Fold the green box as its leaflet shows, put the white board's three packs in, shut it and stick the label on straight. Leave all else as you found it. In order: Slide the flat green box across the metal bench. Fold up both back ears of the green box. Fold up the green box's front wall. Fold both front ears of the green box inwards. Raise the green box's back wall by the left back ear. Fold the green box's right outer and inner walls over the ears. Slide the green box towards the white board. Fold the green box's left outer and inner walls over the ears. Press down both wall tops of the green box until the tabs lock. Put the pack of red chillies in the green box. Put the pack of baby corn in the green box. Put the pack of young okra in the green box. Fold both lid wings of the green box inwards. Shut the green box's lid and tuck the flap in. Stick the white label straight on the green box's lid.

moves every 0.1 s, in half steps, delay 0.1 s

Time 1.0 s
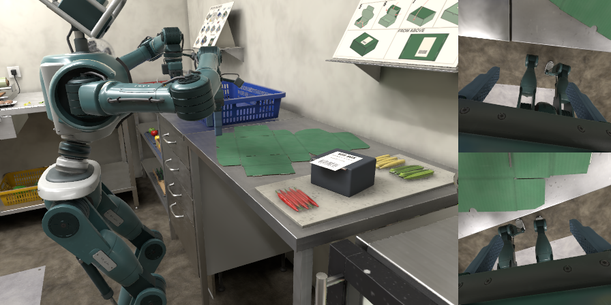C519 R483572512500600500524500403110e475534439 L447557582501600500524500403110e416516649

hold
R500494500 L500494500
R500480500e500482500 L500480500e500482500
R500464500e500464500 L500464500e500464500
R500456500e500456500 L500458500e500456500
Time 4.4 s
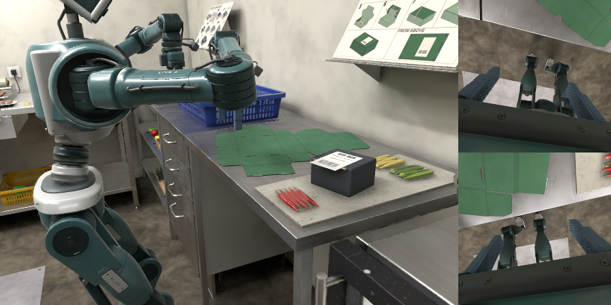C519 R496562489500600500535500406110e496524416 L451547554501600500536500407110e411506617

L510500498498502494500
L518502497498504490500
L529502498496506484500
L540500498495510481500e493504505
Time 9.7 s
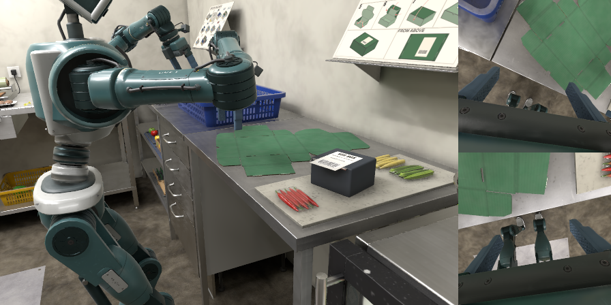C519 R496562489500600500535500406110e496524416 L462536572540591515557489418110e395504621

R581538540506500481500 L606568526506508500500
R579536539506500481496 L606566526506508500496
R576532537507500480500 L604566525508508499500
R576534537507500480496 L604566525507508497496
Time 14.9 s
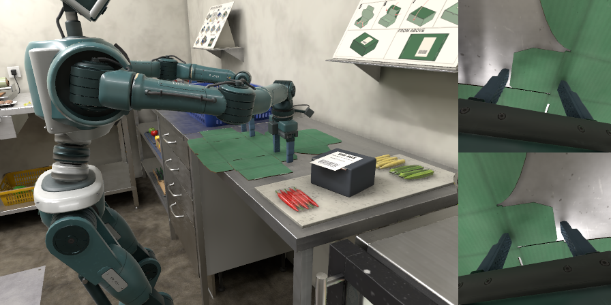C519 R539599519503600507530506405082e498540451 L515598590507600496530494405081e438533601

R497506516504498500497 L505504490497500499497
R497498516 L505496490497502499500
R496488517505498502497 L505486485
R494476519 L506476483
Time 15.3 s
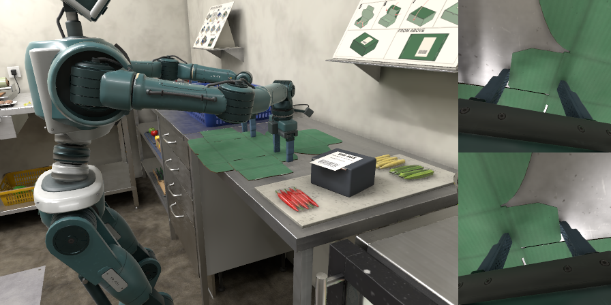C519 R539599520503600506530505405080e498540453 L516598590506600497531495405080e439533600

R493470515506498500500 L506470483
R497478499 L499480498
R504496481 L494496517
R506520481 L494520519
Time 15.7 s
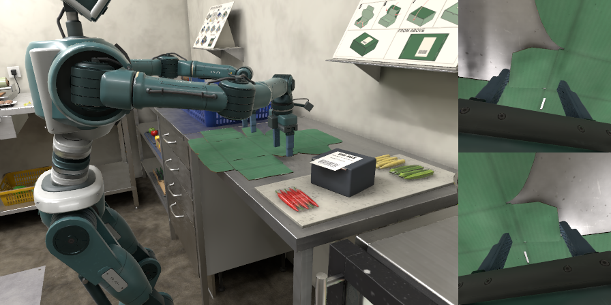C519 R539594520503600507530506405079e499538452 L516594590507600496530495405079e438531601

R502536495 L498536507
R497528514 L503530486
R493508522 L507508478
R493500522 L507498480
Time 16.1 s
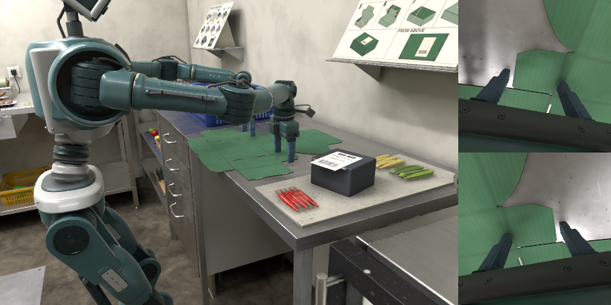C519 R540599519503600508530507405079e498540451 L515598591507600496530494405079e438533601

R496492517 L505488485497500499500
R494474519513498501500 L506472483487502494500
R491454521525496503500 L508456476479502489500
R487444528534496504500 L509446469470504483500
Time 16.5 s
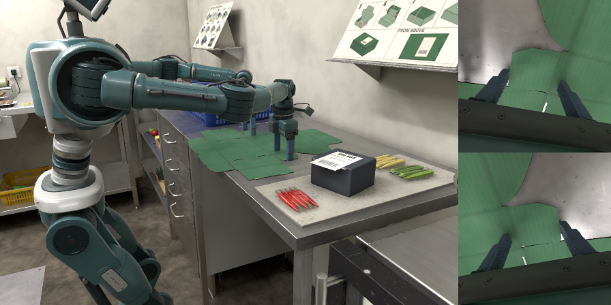C519 R540597520503600509530507405081e498540452 L516596590507600494530492405080e438533601

R486442535541496506500 L511444462463504482500
R484448542545496506500 L511450455461506481500
R483458545543494505492 L512462453461506481492
R484478542538494505500 L511482455466504483500
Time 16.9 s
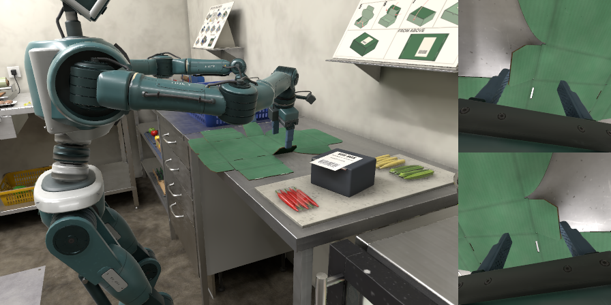C519 R538584524501595532531530410080e499539443 L517584586519595475526470408080e432531607

R484500538529496504481 L512504457473504487484
R485522540518498502500 L512524457484504491500
R483534545508498499500 L513538455492502495500
R487540533 L509544469
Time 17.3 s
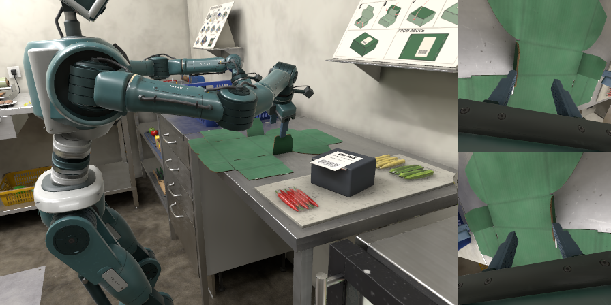C519 R536578531500587550534547418058e499541439 L519577579528587460519454413057e429533609

R494544513500500504500
L502542499497500503500
hold
L497492497
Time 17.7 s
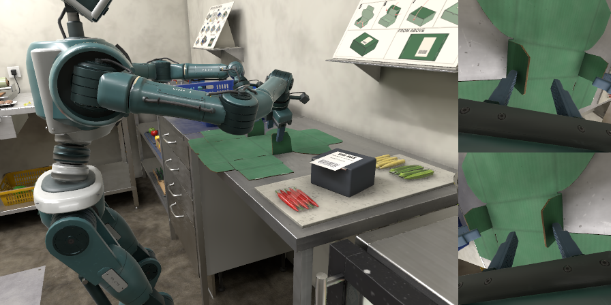C519 R535584535500587550534547419058e498544441 L520584576528587459519453414058e430536608

hold
hold
R501502502
L501500502
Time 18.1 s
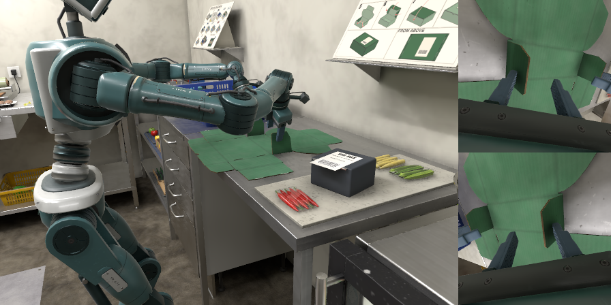C519 R534583535500586550534547419058e498543441 L520583575529586459519452414058e429536608

L501502502
hold
hold
hold
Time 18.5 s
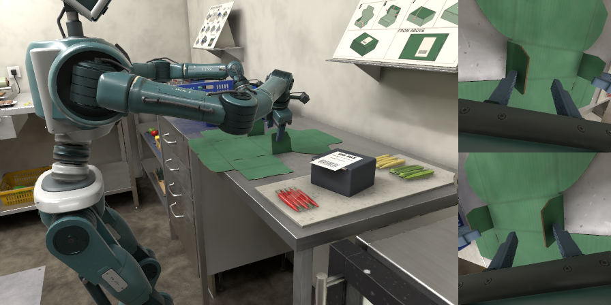C519 R534583535500586551534548419058e498543441 L520583576529586458519452414058e430536608

R499510513500500500488 L506510487500500500488
R495520527500500500480 L512522474500502500480
R492532531 L514532469
R493538526500500500488 L511538472500500500489
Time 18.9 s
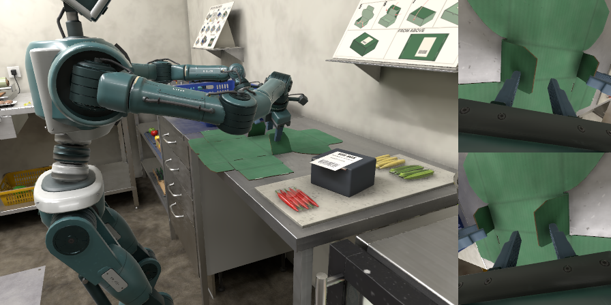C519 R534586538500586550534547419043e498544444 L522586572529586458518452414043e431537607

R493540522 L507540478
R495538515 L503538484
R497526508 L502526493
R500506500500502500508 L500506500500500500506
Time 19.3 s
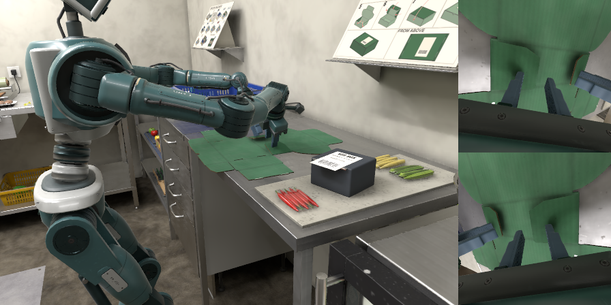C519 R532594542500586551535548419036e497547448 L523593568529586458518452414036e433540604

R505464490 L498476507
R505428479500500500506 L496448517500500500508
R493410464497500499500 L494424524
R472418455492502497491 L490422525503500501511
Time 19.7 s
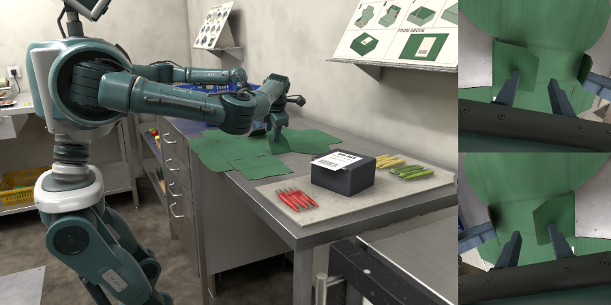C519 R533584539500586550534547419045e498545446 L522586570529586458518452414047e433538605

R434456455487502494500 L483446511512498504500e492456514
R395500461482504492483 L474478493522496507514
R377522463477504491500 L469506475526496507500
R375522464477504490491 L470522466529494508514
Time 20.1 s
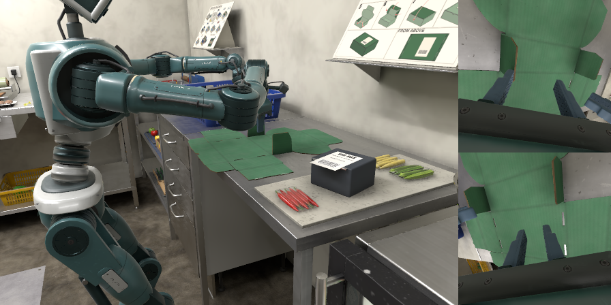C519 R516578530506591541534537413028e499540436 L518577571527591469521463410070e431530608

R376524466477504491500 L471532462530494510500
R378524465477506491491 L471536462532494511514
R378524465477506491500 L471534462531496509500
R373522465477504491490 L471536462529496508506
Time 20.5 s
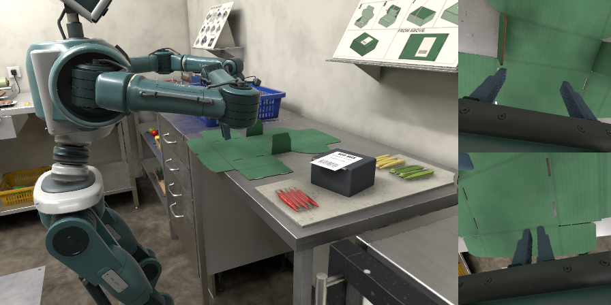C519 R490583522515596525533519407010e499538435 L512583563521597491527486405092e434527605

R378524465477504491500 L479542472519496506500
R387530468481504488500 L487546483512498504500
R428554480490504478500 L493546494
R470576494499504470500e483542551 L497542497
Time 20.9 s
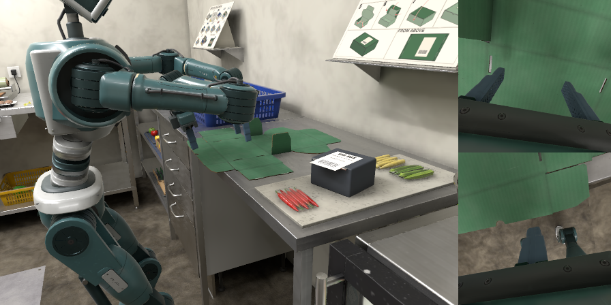C519 R466589515525596511531503405000e499540448 L508593558516599505530500405095e439527600

R499588503507502467500e483542534 L500540500500500500500
R511582507509500469500e489518532 L500536500
R512552504507500480500e496498523 L500524500
hold
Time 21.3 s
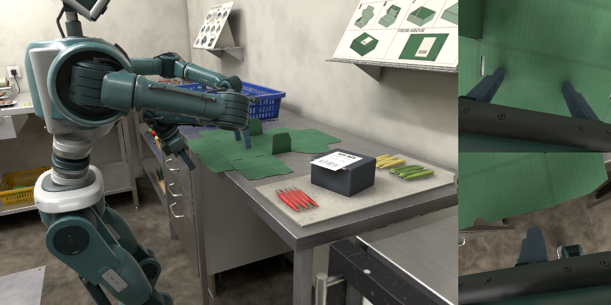C519 R466606515547587515530500405000e496546458 L508598558518598505530499405095e440530599

R503502501500500500500
hold
hold
R533504509509498473500e501468530
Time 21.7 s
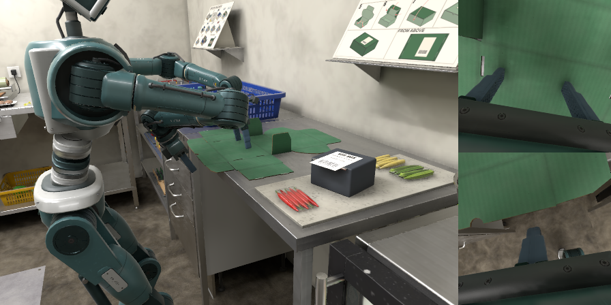C519 R466607515548586515530500405000e496546459 L508598558517598505530499405095e440530599

R559504514516496451500e495444560
R547488512511496462500e495448549
R519472504e499452526
R509458501500500500500e504444509
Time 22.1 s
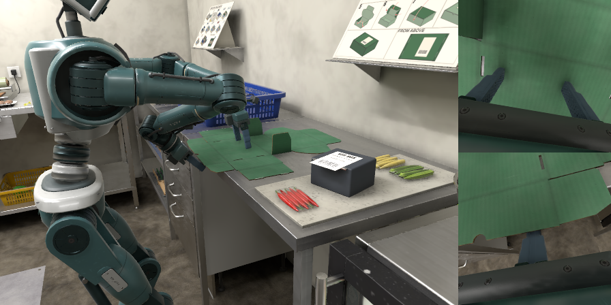C519 R474605517567571523532500405000e495537467 L508598558517598505530499405095e440530599

R512450504498500507500e507442491
R524446508499496515500
R535442513502492523500
R548446514506488528500
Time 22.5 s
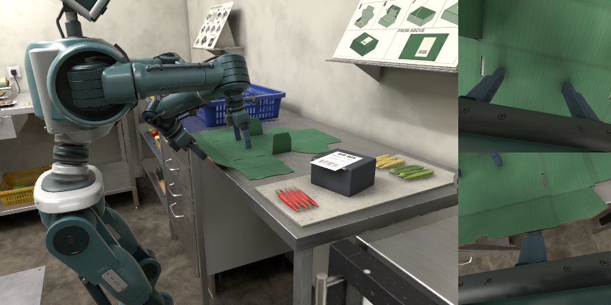C519 R477595518561576523534502406000e497526465 L508598558518598505530499405095e440530599

R555456515511486528500
R561470515513486529500e507492384
R566482516513488529500
R566496516509492522500
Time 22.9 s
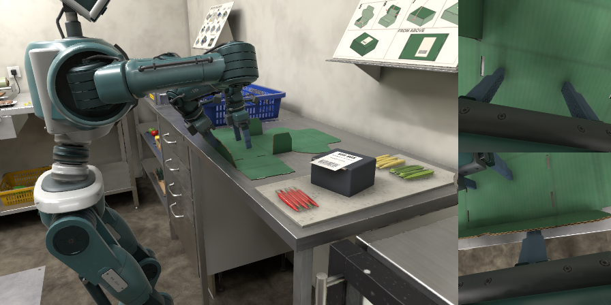C519 R487587521540585534541517410000e500518443 L508598558518598505531499405095e440530599

R562508517506496515500
R558524517
R552536514501500504500
R540540510
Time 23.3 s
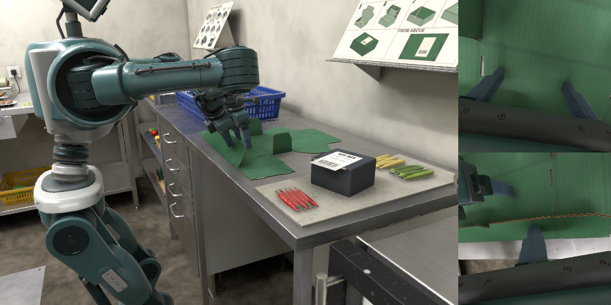C519 R498589524531587538541524412000e500520434 L508598558518598505531499405095e440530599

R528540506
R523540504
R523544504
R520544503
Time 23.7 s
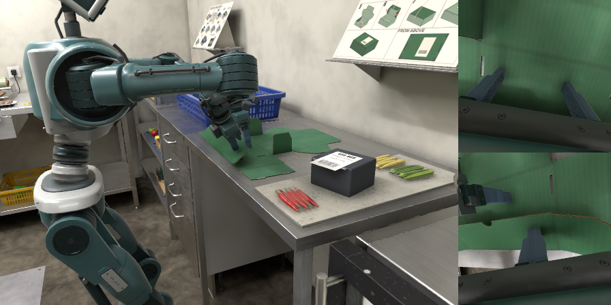C519 R501592525531587539542525413000e500523434 L508598558518598505531499405095e440530599

R518542502
R518540502
hold
hold
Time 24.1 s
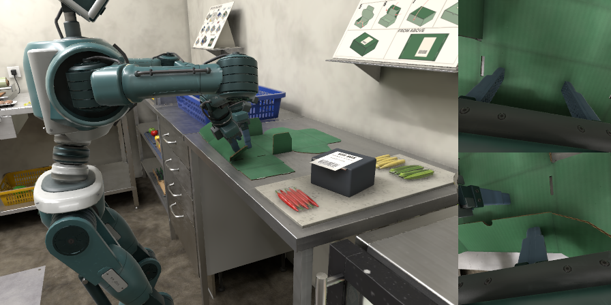C519 R502594525531586539542525413000e500524434 L508598558519598505531499405095e440530599

hold
hold
hold
R511528500
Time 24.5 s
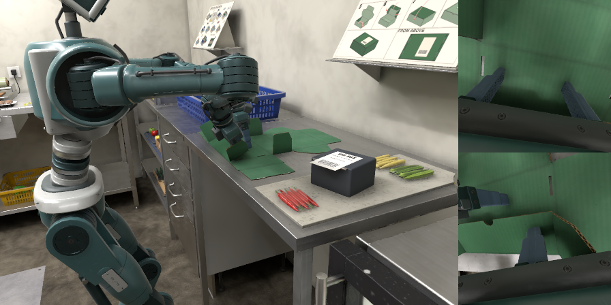C519 R503595525531587539541524412000e500524435 L508598558518598505531499405095e440530599

R506520500
R489492493
R469464486
R447456478498502494500
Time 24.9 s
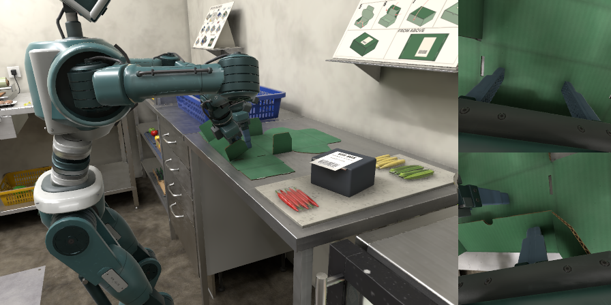C519 R501593525531587538541524412000e500524435 L508598558518598505531499405095e440530599

R437462468498502488500e498474501
R445484450495506481500e499484503
R463504435488510481500e501490502
R486516430483508500500
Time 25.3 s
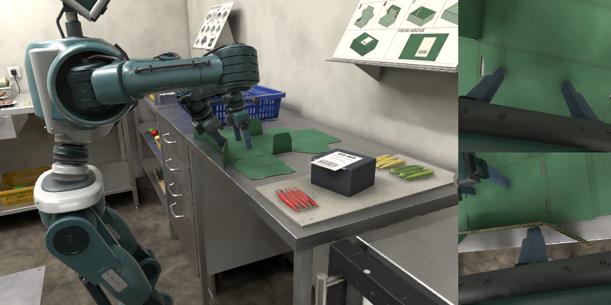C519 R489587516541584534540517410000e500519434 L508598558518598505531499405095e440530599

R509520433478504526500
R520524439473504547500
R520522452474504555500
R514512475484502538500
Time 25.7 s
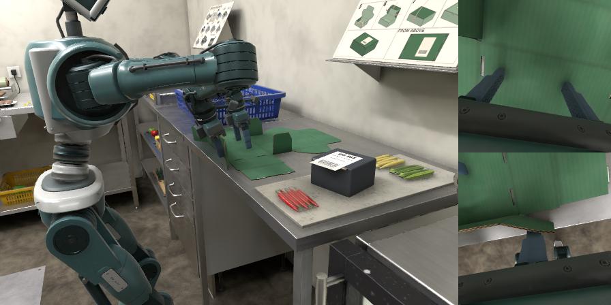C519 R490591502523596518534509406000e498517425 L508598558518598505531499405095e440530599

hold
hold
hold
hold
R529500504504502499500
